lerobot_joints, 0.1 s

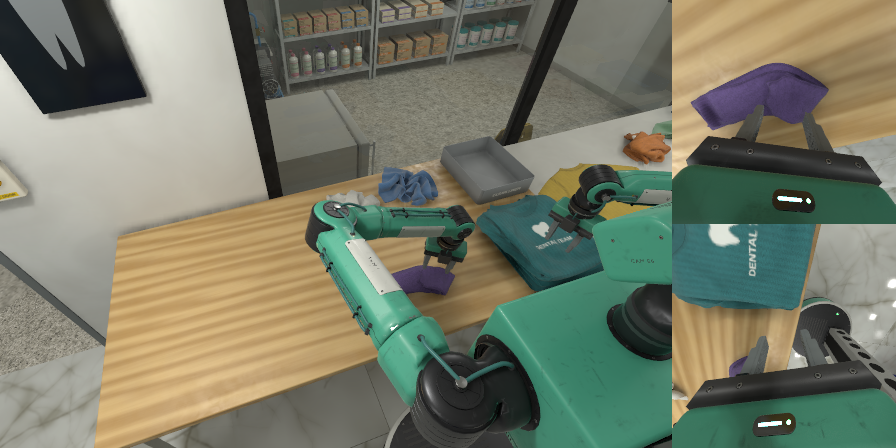R joints 100 76 -101 138 -90 87 -49, 380 -320 221, -1 0 -100, -94 -35 0, 48. L joints 88 12 -109 102 82 -75 60, 489 -26 86, 4 7 -100, -52 -85 -8, 58. Torso joints 675. Base. Camera -24 441 990, 64 -19 -74, -30 -95 -2
{"right_j1.pos": 99.5, "right_j2.pos": 76.2, "right_j3.pos": -101.3, "right_j4.pos": 137.9, "right_j5.pos": -89.7, "right_j6.pos": 87.0, "right_j7.pos": -48.9, "right_grip.pos": 44, "left_j1.pos": 87.9, "left_j2.pos": 11.6, "left_j3.pos": -108.8, "left_j4.pos": 101.6, "left_j5.pos": 81.5, "left_j6.pos": -75.4, "left_j7.pos": 60.2, "left_grip.pos": 53, "t1.pos": 675.0, "forward.pos": 0.0, "left.pos": 0.0, "turn_left.pos": 0.0}

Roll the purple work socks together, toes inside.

{"right_j1.pos": 99.5, "right_j2.pos": 76.3, "right_j3.pos": -101.3, "right_j4.pos": 137.9, "right_j5.pos": -89.8, "right_j6.pos": 87.0, "right_j7.pos": -48.9, "right_grip.pos": 44, "left_j1.pos": 87.9, "left_j2.pos": 10.6, "left_j3.pos": -109.2, "left_j4.pos": 101.7, "left_j5.pos": 81.0, "left_j6.pos": -75.7, "left_j7.pos": 60.0, "left_grip.pos": 50, "t1.pos": 675.0, "forward.pos": 0.0, "left.pos": -0.1, "turn_left.pos": 0.0}
